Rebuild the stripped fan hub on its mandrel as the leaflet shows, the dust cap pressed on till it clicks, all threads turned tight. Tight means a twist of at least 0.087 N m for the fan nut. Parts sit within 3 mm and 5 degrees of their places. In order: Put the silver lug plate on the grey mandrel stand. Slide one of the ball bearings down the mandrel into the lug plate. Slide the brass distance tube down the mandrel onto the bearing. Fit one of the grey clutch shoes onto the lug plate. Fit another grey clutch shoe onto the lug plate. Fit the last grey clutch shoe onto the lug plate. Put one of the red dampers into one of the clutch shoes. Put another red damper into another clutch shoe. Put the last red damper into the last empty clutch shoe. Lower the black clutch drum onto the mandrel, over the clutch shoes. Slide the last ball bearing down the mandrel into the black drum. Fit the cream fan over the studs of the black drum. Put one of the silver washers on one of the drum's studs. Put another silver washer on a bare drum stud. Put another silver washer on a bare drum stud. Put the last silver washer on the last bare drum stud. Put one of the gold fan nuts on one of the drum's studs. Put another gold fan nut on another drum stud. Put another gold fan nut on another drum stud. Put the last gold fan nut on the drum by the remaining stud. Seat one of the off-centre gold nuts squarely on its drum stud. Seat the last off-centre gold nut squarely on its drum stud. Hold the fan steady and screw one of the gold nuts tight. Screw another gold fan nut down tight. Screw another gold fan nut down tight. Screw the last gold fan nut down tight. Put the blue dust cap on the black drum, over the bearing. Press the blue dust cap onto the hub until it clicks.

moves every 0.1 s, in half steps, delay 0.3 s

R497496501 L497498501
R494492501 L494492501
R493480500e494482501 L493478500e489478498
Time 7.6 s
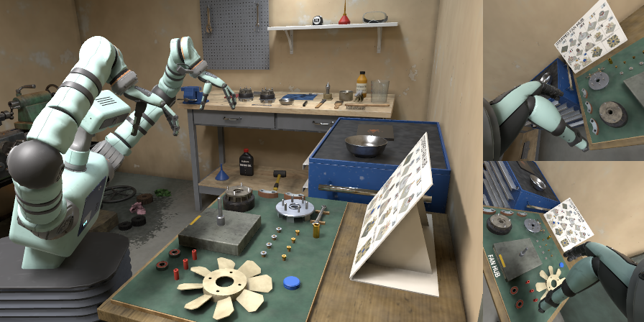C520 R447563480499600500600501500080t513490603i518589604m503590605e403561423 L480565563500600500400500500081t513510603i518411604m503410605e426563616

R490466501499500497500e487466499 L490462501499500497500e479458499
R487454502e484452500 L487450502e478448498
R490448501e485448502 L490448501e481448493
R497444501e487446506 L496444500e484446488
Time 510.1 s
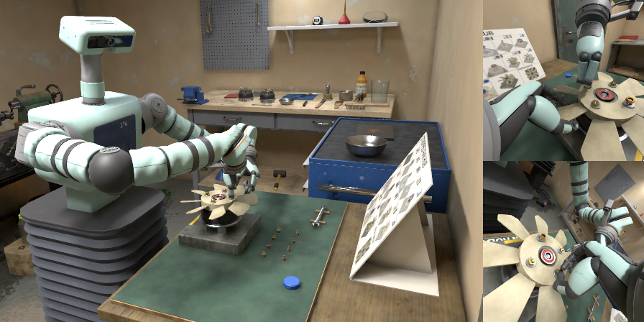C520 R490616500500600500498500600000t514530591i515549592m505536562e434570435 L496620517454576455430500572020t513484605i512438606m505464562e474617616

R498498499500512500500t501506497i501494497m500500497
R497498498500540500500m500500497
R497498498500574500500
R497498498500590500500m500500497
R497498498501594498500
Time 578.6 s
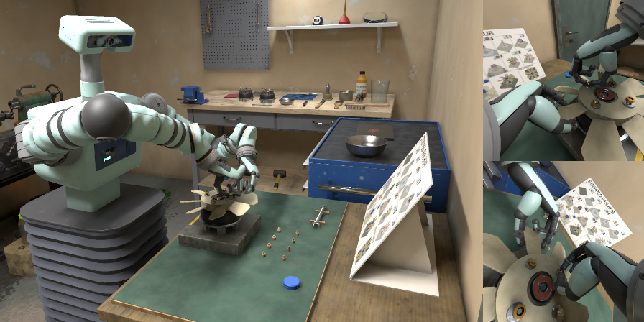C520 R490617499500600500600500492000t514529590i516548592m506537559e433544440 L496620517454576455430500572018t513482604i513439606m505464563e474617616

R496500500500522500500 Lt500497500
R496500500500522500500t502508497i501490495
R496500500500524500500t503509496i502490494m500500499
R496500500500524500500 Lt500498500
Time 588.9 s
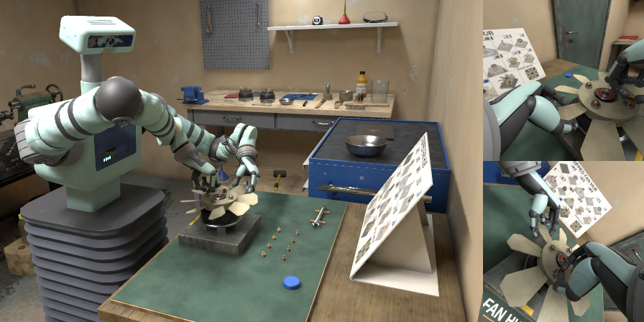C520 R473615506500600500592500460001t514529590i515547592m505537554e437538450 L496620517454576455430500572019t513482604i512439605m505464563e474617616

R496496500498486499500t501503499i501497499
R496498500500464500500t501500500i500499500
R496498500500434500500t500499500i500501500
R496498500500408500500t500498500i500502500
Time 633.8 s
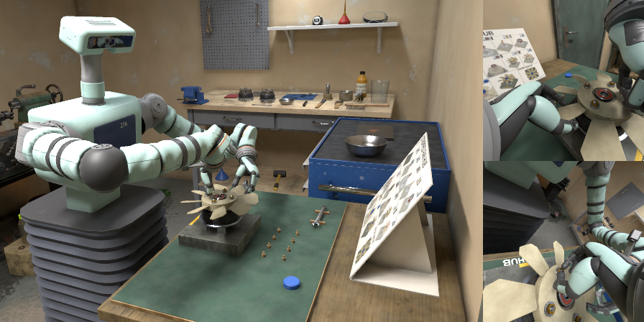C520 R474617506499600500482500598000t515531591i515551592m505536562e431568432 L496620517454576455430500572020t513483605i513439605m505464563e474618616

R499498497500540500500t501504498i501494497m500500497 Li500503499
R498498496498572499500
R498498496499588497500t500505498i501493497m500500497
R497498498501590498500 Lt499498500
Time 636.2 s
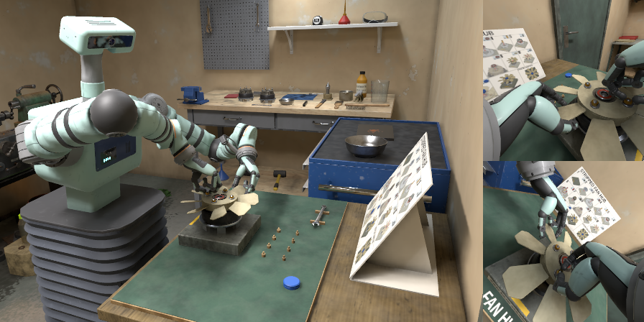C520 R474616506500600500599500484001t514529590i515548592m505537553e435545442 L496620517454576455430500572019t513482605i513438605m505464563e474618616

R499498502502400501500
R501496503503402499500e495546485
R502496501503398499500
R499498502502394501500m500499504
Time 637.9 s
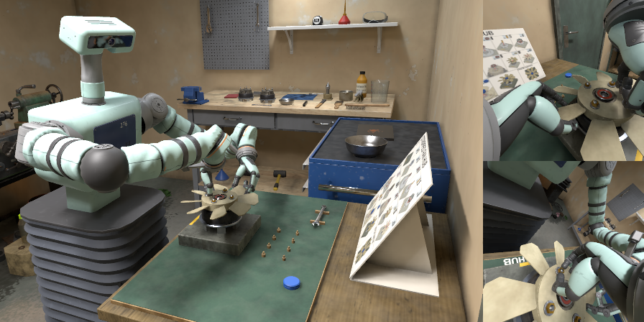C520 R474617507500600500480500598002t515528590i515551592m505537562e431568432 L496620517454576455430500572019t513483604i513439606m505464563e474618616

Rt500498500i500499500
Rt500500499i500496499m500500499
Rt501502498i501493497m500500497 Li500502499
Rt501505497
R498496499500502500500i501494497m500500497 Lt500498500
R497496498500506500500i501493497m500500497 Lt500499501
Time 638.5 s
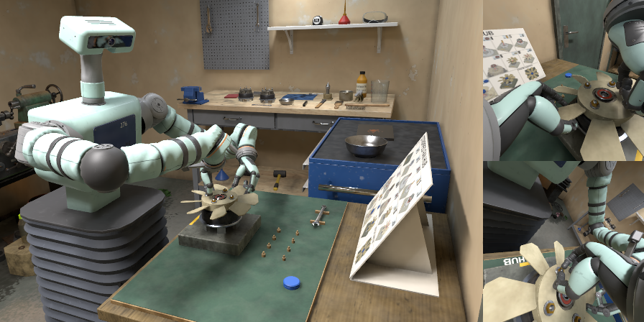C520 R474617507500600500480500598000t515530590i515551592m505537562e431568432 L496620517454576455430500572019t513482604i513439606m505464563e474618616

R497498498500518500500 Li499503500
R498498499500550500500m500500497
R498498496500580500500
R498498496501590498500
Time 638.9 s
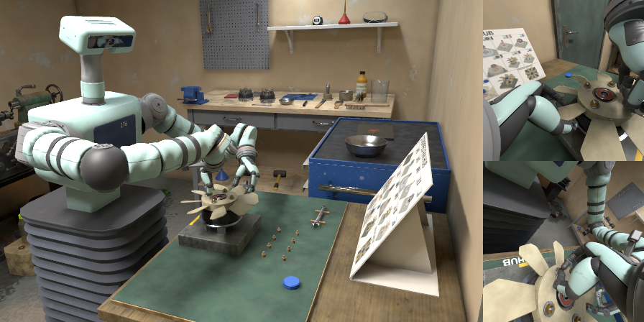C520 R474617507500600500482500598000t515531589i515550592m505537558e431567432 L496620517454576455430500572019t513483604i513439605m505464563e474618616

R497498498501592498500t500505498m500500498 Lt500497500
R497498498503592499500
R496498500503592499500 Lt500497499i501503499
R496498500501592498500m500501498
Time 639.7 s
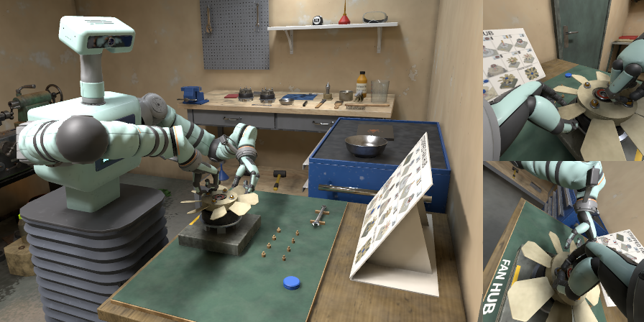C520 R474617506499600500587501550000t515531590i515549592m505537554e425551429 L496620517454576455430500572019t513482605i513438605m505464563e474618616

R499498502498584499500 Lt499499500
R497498501497550498500
hold
R498498499499502502500 Lt500499500i501504500
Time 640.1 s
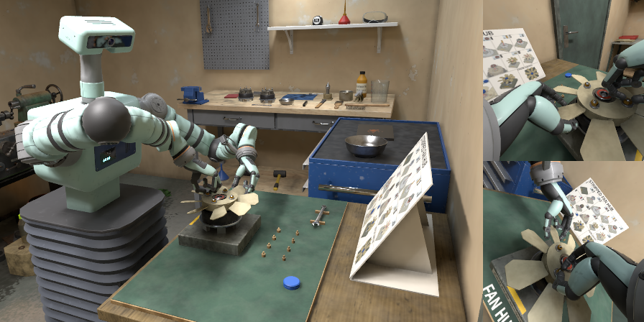C520 R473617506500600501598501481000t515530590i515548592m505538553e435545442 L496620517454576455430500572019t513482604i513438605m505464563e474618616

hold
hold
R498498499500484500500t500504498i500497498
R498498499500464500500t500501499i500499499
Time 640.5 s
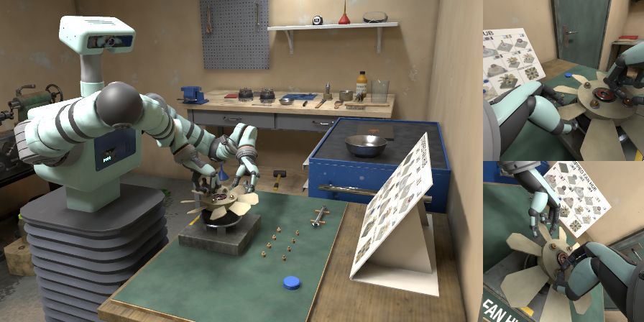C520 R473616506500600500592500460001t515530590i515548592m505538553e437540449 L496620517454576455430500572019t512482604i513438605m505464563e474618616

R498498499500434500500t500499500i500501500
R498500499500408500500t500498500i500502500
R498500499500396500500t500498500i500503500 Li500504499
R497498501500394500500t500497500e452532440
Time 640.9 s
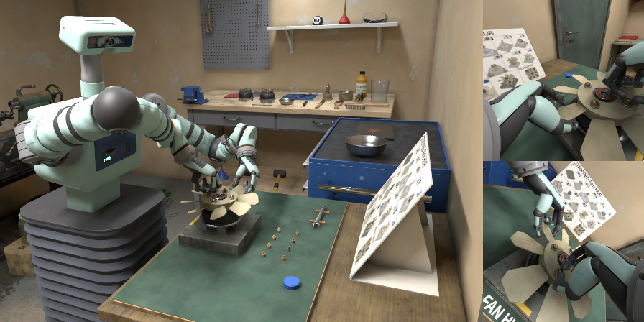C520 R473616506500600500596500472001t515529590i515548591m505538553e436543445 L496620517454576455430500572019t513483604i513439606m505464563e474618616

R497498501500398500500t500499500
R499498502502400501500i499501500
R502496501503400499500e495550485 Li500503500
R502496501503396499500
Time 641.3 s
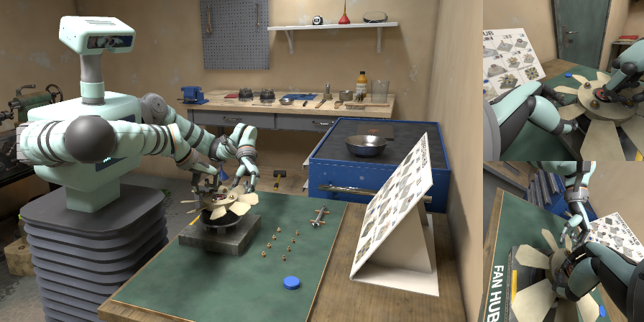C520 R473617506499600499589501545004t515527590i515551591m505538553e426552429 L496620517454576455430500572019t513483605i513439605m505464563e474618616

R497498501502394501500m500499502
R495498504503396502500m500499503 Li500503499
R497498505502430501500
R498498503500472500500
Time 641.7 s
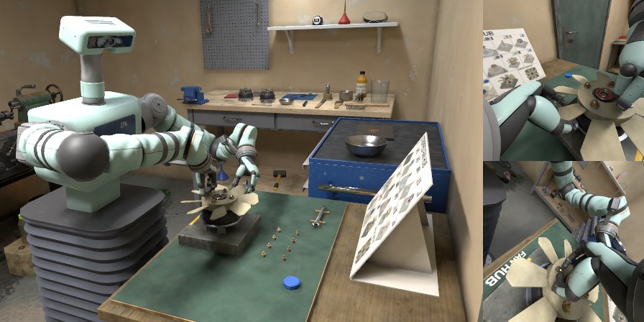C520 R474617506500600498532502595005t515527590i515552591m505538553e425561426 L496620517454576455430500572019t513483605i513439606m505464563e474617616

R497498501500494500500
Rm500500503 Li500502500
Rt500501500i500499500m500500507
Rt500504500i501495500
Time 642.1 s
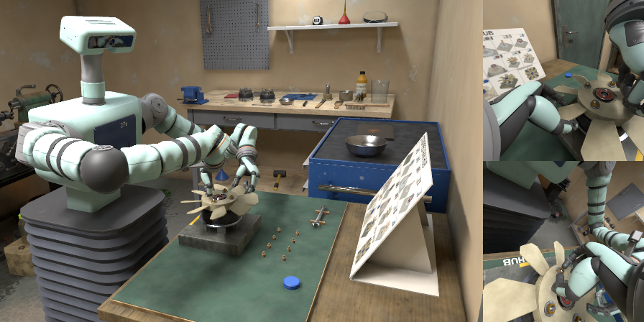C520 R474617507500600500480500598005t515527590i515552591m505537555e431568432 L496620517454576455430500572019t513483605i513439605m505464563e474618616

Rt500504500
Rt500504500i500501500
Rt500503500i500502499 Lt500498499
Rt500499500i500498499
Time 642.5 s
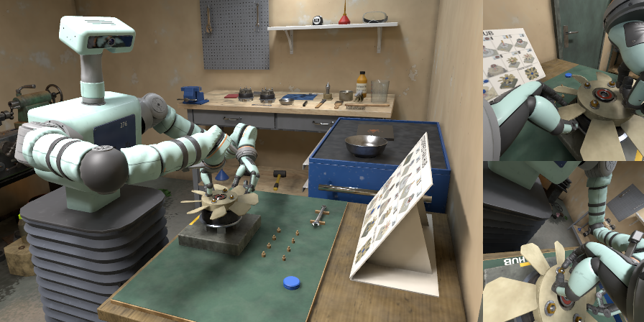C520 R474617506500600500480500598003t515528590i515551592m505536561e431568432 L496620517454576455430500572020t513483605i513439605m505464563e474617616

Rt500501498i500494498m500500499
Rt501503498i501492498m500500497 Lt500498500
Rt501504498i502492497
R498498499500506500500i501493497m500500497
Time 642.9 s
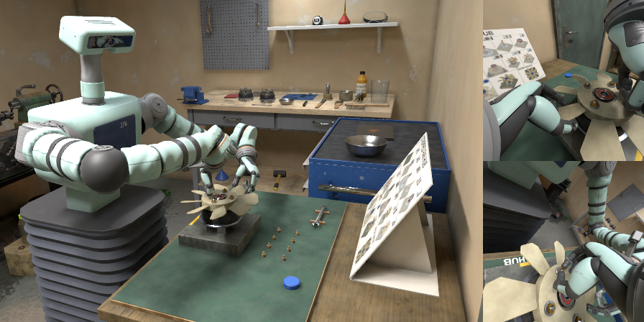C520 R474617506500600500480500598000t515531590i515551591m505537562e431568432 L496620517454576455430500572019t513483604i513439605m505464563e474618616

R497498498500514500500m500500497
R498498496500540500500t500504498
R498498496500572500500m500500497
R498498496501588498500
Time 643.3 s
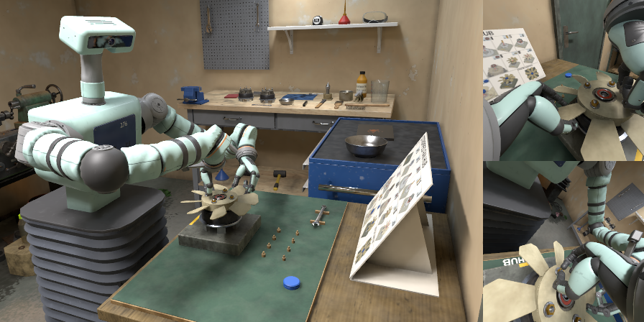C520 R474617507500600500482500598000t515531590i516549592m505537559e431568432 L496620517454576455430500572019t513482604i513439605m505464563e474618616

R497498498501592498500
R497498498500592500500m500500498 Li500503499
R496498500502592501500
R496498500503592499500
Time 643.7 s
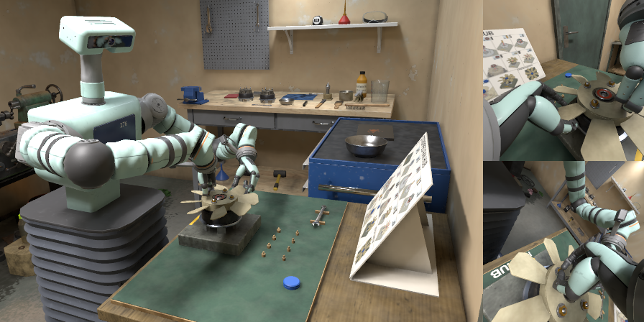C520 R474617506500600499529501596000t515531589i515549592m505537556e425562427 L496620517454576455430500572019t513482604i513439605m505464563e474618616

R496498500501592498500m500501498 Lt499498501
R497498501501592498500
R497498501499592497500
R497498501498594499500
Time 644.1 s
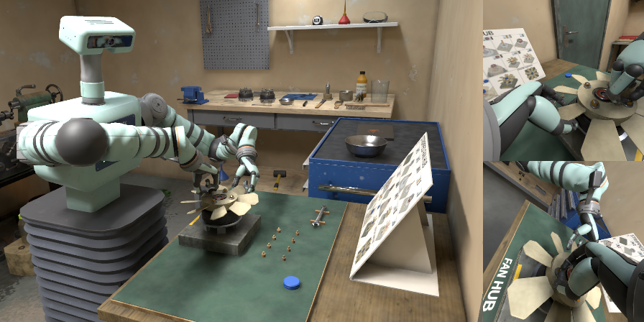C520 R474617506499600500584501554000t515531589i515549592m505537554e425552428 L496620517454576455430500572019t513482604i512439605m505464563e474618616

R496498502500590500500 Lt500497499
R497498501498560499500 Li500503500
R497498501498524499500
R498498499498506499500
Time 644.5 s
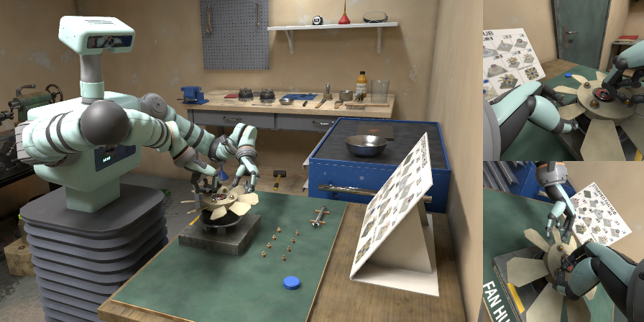C520 R473617506499600501599501486000t515530590i515548592m505538552e434546440 L496620517454576455430500572020t512483605i512439605m505464563e474617616

R498498499
Li501503500
Rt500505498i501495497
R498498499500488500500t500502499i500498499
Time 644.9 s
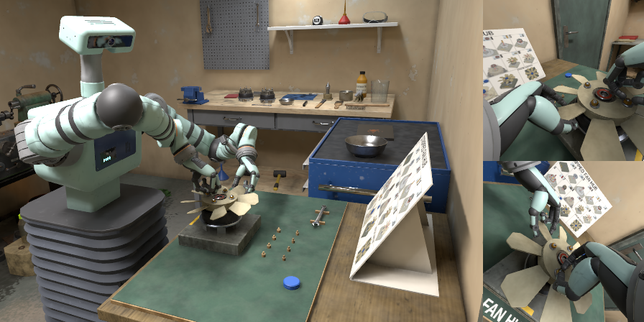C520 R473617506500600500592500460001t515530590i515548592m505538552e437541449 L496620517454576455430500572019t512482605i512438605m505464563e474618616

R498498499500470500500t500499500i500501500
R498498499500442500500
R498498499500412500500t500498500i500502500 Lt500499500
R498498499500396500500t500498500i500503500
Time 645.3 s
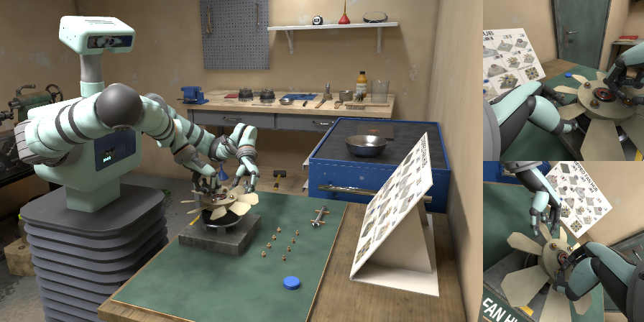C520 R473617506500600500593500464001t515529590i515548592m505538552e437542448 L496620517454576455430500572019t513482604i513438606m505464563e474618616

R498498499500394500500t500499500
R498498499502396501500 Li500504499
R497498501502400501500
R501496503503402499500e494540487
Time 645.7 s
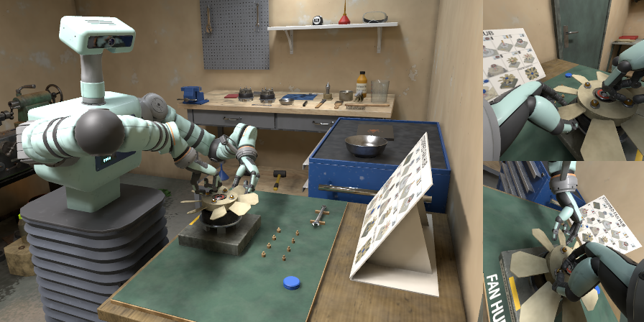C520 R473617506499600499597501523003t515528590i515550592m505538552e429551432 L496620517454576455430500572019t513483605i513439606m505464563e474618616

R502496501503398499500
R499498502502394501500 Li500503500
R498500503502394501500
R498498503502420501500i499498500
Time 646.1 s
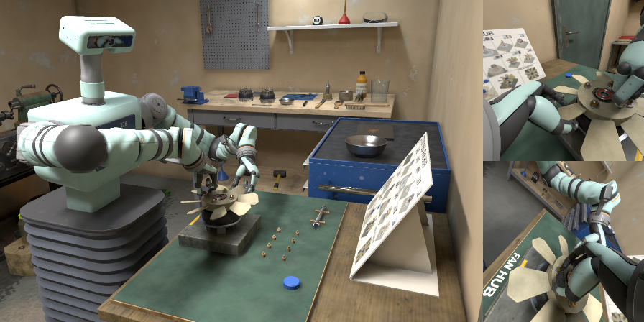C520 R474617506500600498554502584005t515527590i515552592m505538552e424557426 L496620517454576455430500572019t513483605i513439605m505464563e474617616

R496498502502464501500
R497498501i500499500
hold
Rt500500501m500499502
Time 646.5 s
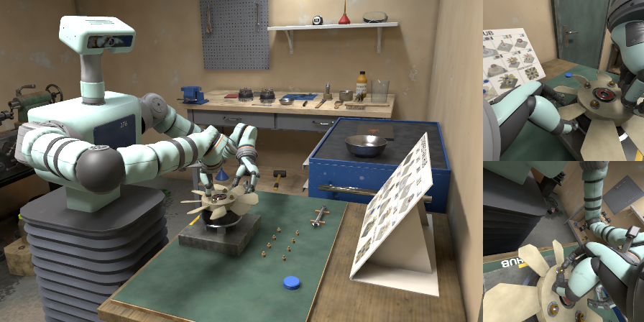C520 R474617506500600500484500599005t515527590i515552592m505538552e430568431 L496620517454576455430500572019t513483605i513439606m505464563e474617616

Rt500504501m500499510 Lt500497499
hold
Rt500504500
Rt500504500 Li500502499
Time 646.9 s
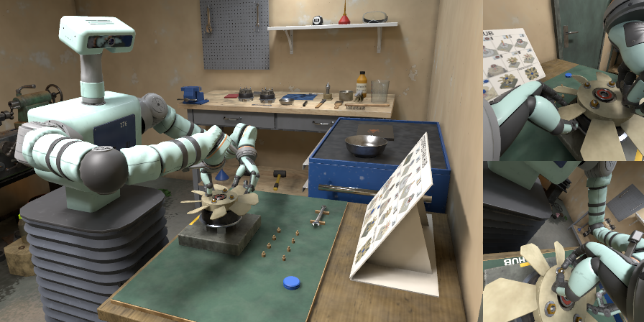C520 R474617506500600500480500598004t515527590i515551592m505537553e431568432 L496620517454576455430500572019t513483605i513439606m505464563e474617616

Rt500501500
Rt500500499i500497499
Rt501502497i501495497m500500498 Lt500499500
Rt501505497i501493497m500500497
R497498501500504500500i501494497
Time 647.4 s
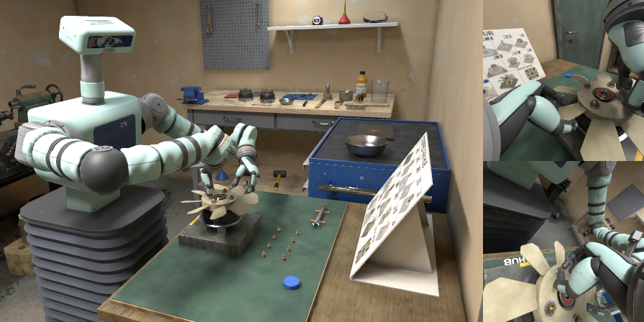C520 R474617506500600500480500598000t515531591i515551592m505537562e431568432 L496620517454576455430500572019t513482604i513439605m505464563e474617616

R497498498500510500500m500500497
R497498498498534499500
R498498499498566499500m500500497
R497498498501586498500
R497498498503592499500 Lt500499501
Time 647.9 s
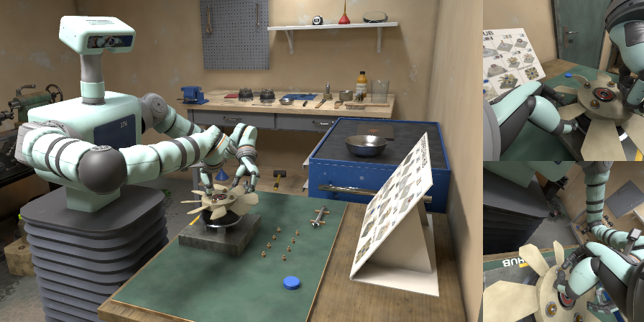C520 R474617506500600500488500599000t515532590i515550592m505537558e431568431 L496620517454576455430500572019t513482604i513439605m505464563e474617616

R497498498503592499500m500500498
R496498500501592498500
R497498501500592500500 Lt500498500i500503500
R497498501503592499500t500504498m500501498
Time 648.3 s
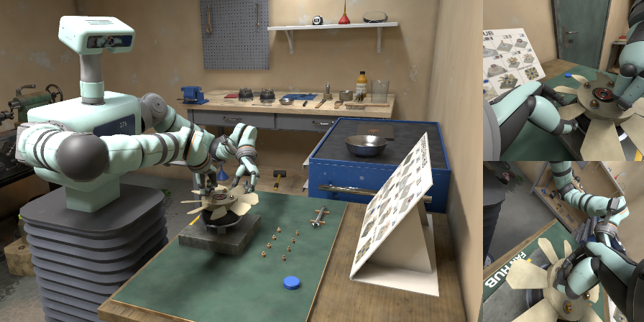C520 R474617506499600499550501587000t515532590i515550591m505537556e424559426 L496620517454576455430500572019t513483605i513439605m505464563e474617616

R498498499501594498500
R497498501501594498500
R499498502501592498500 Lt500497499
R499498502498590499500
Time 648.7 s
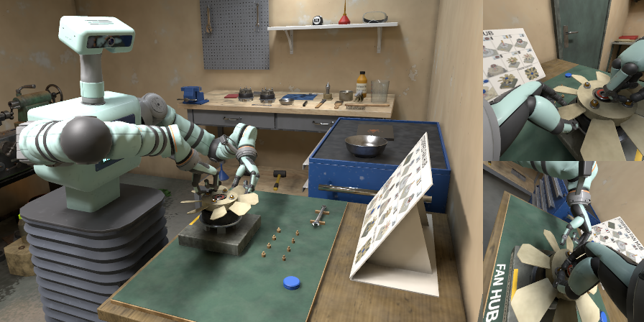C520 R473617506499600500594501534000t515531590i515550591m505537554e426552429 L496620517454576455430500572020t513483605i513439605m505464563e474617616

R497498501498568499500
R499498502498532499500
hold
Lt499499500
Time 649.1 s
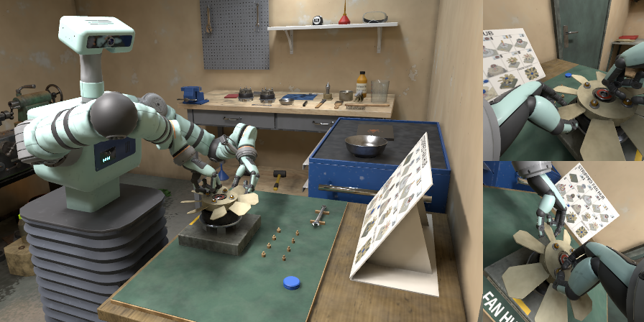C520 R473617506500600501595500467000t515530590i515549591m505538553e436544444 L496620517454576455430500572019t513482604i512438605m505464563e474617616

Ri501496498
R498498499498490499500t500503499i500498499
R499498497498474499500t500499500i500501500
R499498497499448502500 Lt500499500
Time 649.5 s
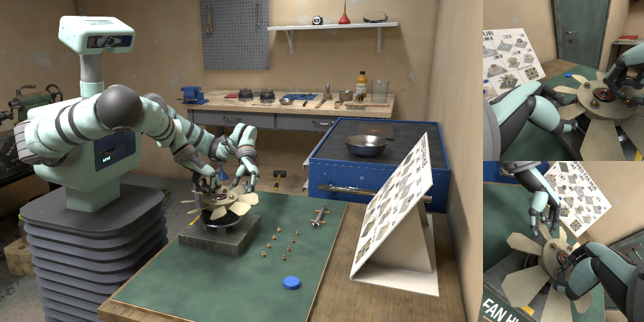C520 R473617506500600501592500460000t515530590i515549591m505538553e438542448 L496620517454576455430500572019t513482604i512438605m505464563e474617616

R498498499501418503500t500498500i500502500
R498498499502398501500t500498500
R498498499501392498500t500498500i500502500m500499502 Li501504500
R498498499501394498500m500499504
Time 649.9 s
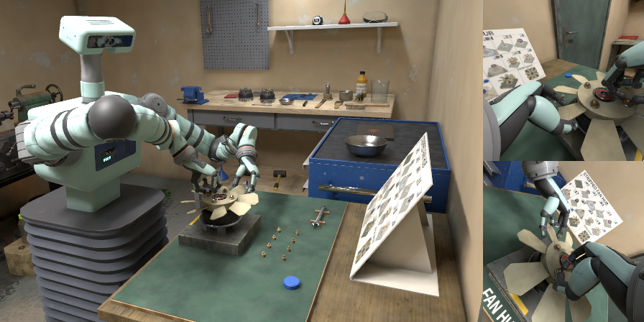C520 R473617506499600500599501489001t515529590i515549591m505538553e435546442 L496620517454576455430500572019t513483604i512438605m505464563e474617616

R497498501500400500500
R501498503502402501500e492534486
R502496501503398499500m500500501 Li500503499
R500498500503394499500
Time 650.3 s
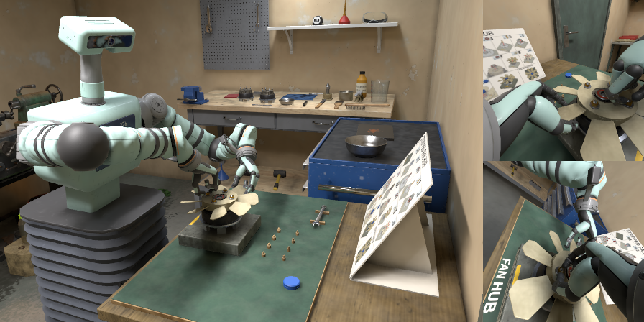C520 R473617506499600499577502563004t515528590i515552591m505537556e425555427 L496620517454576455430500572019t513483604i513439606m505464563e474617616

R499498502502394501500
R497498505502414501500i499499500
R496498502502456501500 Lt500498500
R497498501502488501500
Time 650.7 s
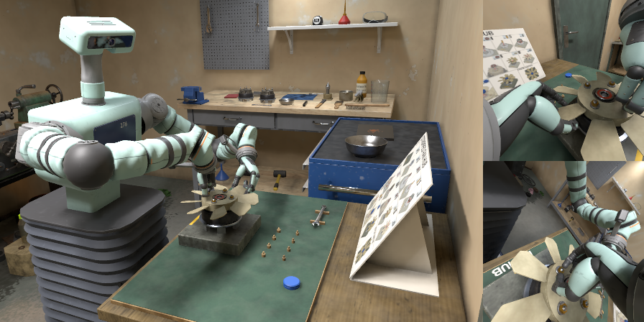C520 R474617506500600499510501599005t515527590i515553591m505537557e426564427 L496620517454576455430500572019t513483604i513439605m505464563e474618616

R497498501500498500500m500500501 Li500502500
hold
Rt500504500i500496500m500500505
hold
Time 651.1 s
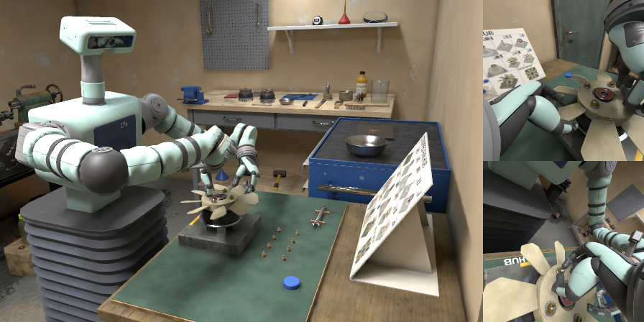C520 R474617506500600501480499598004t515527590i515552591m505537557e431569431 L496620517454576455430500572020t513483605i513439605m505464563e474618616

Rt500504500i500500501 Lt500498500
Rt500503500i500501500
Rt500498500i500499500
Rt500500499i500496498
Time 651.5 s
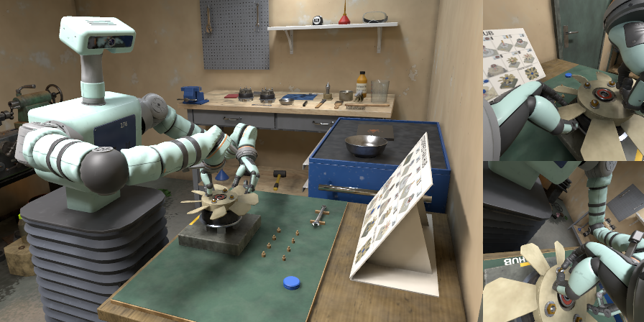C520 R474617506500600500480500598001t515530590i515550592m505536562e431569432 L496620517454576455430500572019t513483605i513438606m505464563e474618616

Rt501502498i501494498m500500498
Rt501505498i502493497m500500497
Ri501494497 Li500503499
Ri501493497m500500497
R497498498500504500500t500504498
R497498498500508500500m500500497
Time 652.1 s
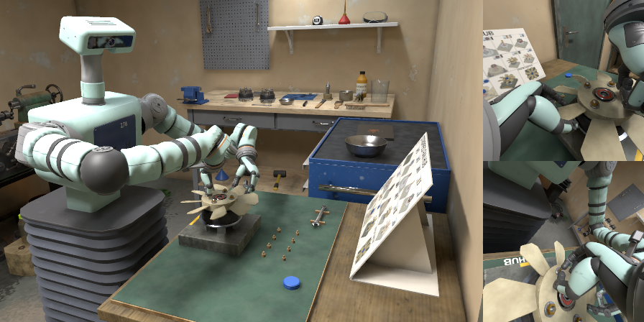C520 R474617507500600500480500598000t515531589i515550592m505537561e431569432 L496620517454576455430500572019t513483605i513438606m505464563e474618616

R497498498500528500500 Lt500497499
R498498496500564500500
R498498496500590500500m500500498
R498498496501600498500 Li499503500
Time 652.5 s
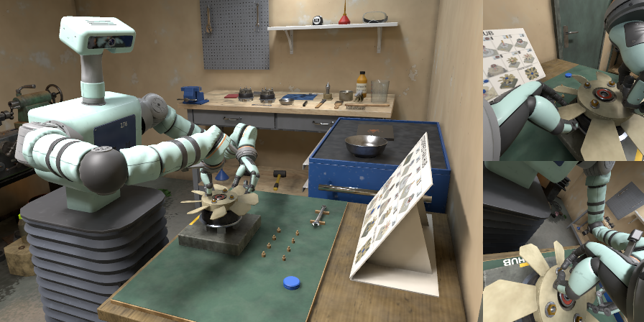C520 R474617506500600500483500599000t515531590i515550592m506537558e431569431 L496620517454576455430500572019t513483605i513439605m505464563e474618616

R497498498501600498500 Lt499499500
R494498499502598501500m500501498e497462505
R496498500503598499500
R496498500501600498500 Li501504499
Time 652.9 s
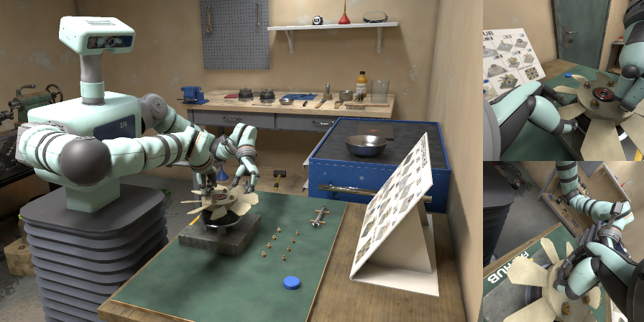C520 R474617506500600499543501590000t515531589i515550592m506537555e424560426 L496620517454576455430500572018t513482604i512438605m505464563e474618616

R496498500501600498500
R497498501501600498500
R497498501499580497500
R497498501498540496500
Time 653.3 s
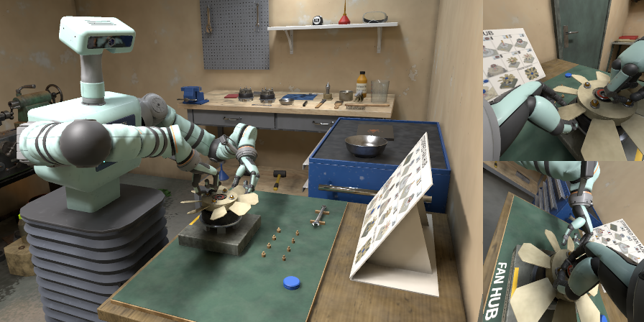C520 R473617506499600500593501536000t515531589i515549592m506538553e427553429 L496620517454576455430500572019t513483604i512439605m505464563e474618616

R498498499498512499500
R498498499 Li501503500
hold
R498498499500492500500t500503499i500497498 Lt500498500
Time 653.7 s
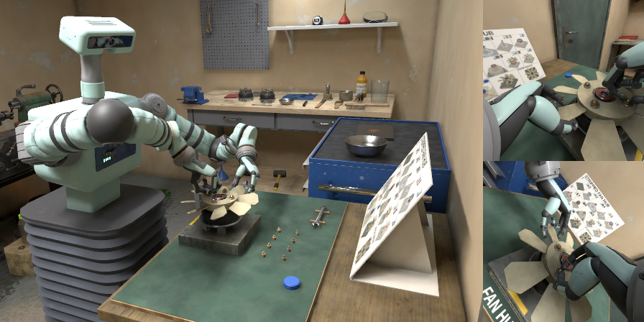C520 R473617506500600500598500482000t515530590i515548592m506538553e435547441 L496620517454576455430500572019t513483604i512439605m505464563e474618616

R498496499500478500500t500501500i500499500 Li500503500
R498496499500458500500t500499500i500501500
R498498499500432500500t500498500i500502500
R498500499500414500500t500497500i500503500
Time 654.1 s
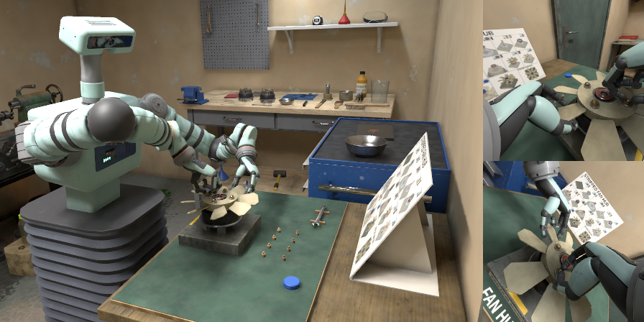C520 R473617506500600500599500484000t515530590i515548592m506538553e435547441 L496620517454576455430500572019t513483604i513439605m505464563e474618616

R498498499500406500500t500499500
R497496501502406501500
R497498501502408501500i500501500
R499498502503408499500
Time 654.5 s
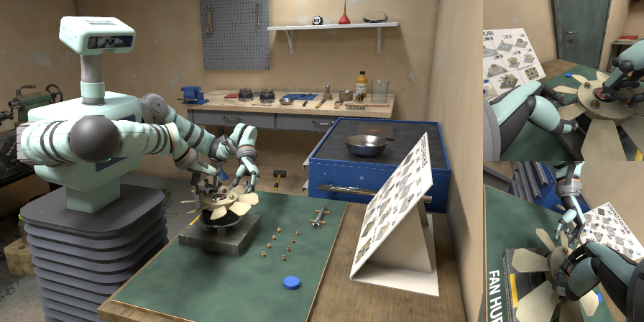C520 R473617506499600499595501531003t515528590i515550592m506538553e428554430 L496620517454576455430500572019t513483604i513439606m505464563e474618616

R501496503503408499500 Lt500497500
R499498502502408501500 Li500503499
R499498502502408501500
R498498503500406500500i500499500
